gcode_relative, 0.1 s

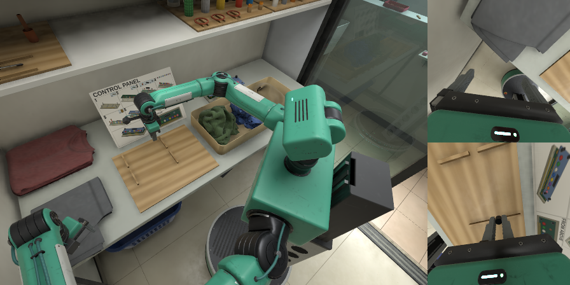R 659 -68 969, 0 0 -100, 84 -54 0, 15. L 584 444 1021, 1 0 -100, 0 -100 0, 110. Base. Camera 180 417 1752, 20 -59 -78, -91 -40 6

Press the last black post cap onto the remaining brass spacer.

T1 G91 G1 X1.2 Y-23.6 Z1.8 A0.0 B0.0 C0.0 S0.1
